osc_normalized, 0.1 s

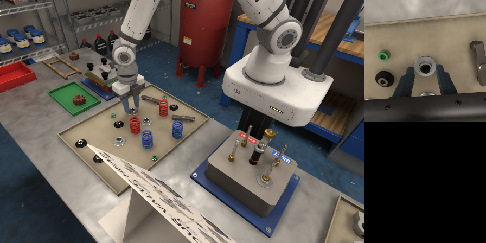R 446 -332 32, -1 0 -100, -100 1 1, 37. Base. Camera 841 207 570, -59 -44 -68, -64 77 6

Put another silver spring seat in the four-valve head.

[-0.005, 0.002, -0.020, 0.000, 0.000, 0.000, 0.33, 0.000, 0.000, 0.000]
